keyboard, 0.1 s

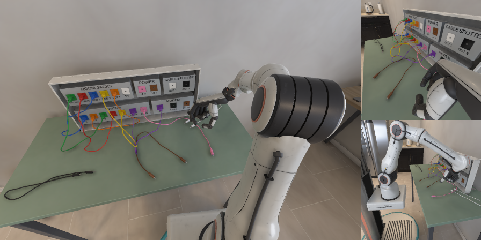R 93 540 508, -24 86 -44, -79 9 60, 12, tips 24 43 154, 25 90 157, 9 61 105, -14 57 94, -30 55 84. Base. Camera 660, 0 70 72, 100 0 0

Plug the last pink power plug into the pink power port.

> d4 f4 s2 q4 x1
